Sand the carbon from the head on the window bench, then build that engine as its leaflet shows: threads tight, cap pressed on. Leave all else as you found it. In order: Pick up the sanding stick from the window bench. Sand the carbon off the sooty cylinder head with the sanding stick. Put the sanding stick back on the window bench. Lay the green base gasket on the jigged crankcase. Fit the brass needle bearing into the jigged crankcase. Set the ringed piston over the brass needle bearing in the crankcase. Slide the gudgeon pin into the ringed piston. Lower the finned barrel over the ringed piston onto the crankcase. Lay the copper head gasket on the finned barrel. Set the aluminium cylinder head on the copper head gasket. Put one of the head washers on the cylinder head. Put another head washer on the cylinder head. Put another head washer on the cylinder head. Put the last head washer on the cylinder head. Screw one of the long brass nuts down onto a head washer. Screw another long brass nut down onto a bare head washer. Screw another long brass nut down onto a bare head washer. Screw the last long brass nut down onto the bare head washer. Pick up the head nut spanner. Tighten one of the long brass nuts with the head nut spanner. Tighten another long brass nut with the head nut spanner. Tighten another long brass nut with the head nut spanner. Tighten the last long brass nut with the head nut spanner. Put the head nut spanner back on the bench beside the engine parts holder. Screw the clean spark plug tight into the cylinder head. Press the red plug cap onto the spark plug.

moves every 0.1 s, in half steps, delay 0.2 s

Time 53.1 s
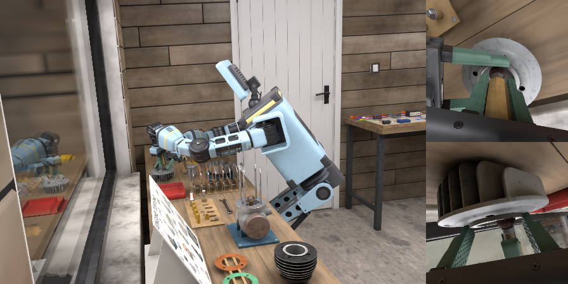C513 R420649766460552425588499452068e502627855 L424647767509597520453522415025e478613710

L456508491
L471506465
L500504454
L531506464
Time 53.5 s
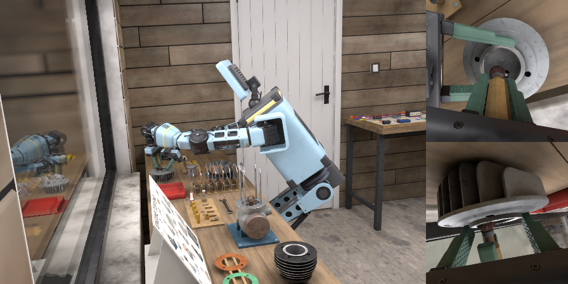C513 R420649766460553425588499452068e502627855 L417648768512597520453524415025e478605723

L545506493
L545508523
L520508545
L490508550
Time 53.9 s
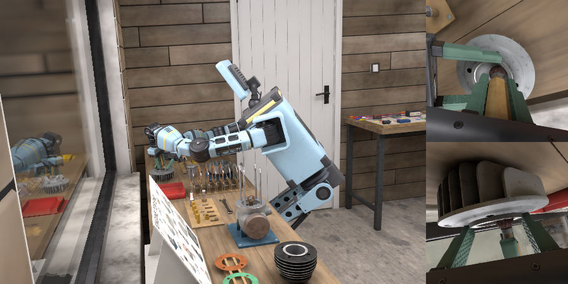C513 R420649766460553425588499452068e502627855 L423647764509597522453523415025e478613710

L469508529
L460508503
L470506493
hold
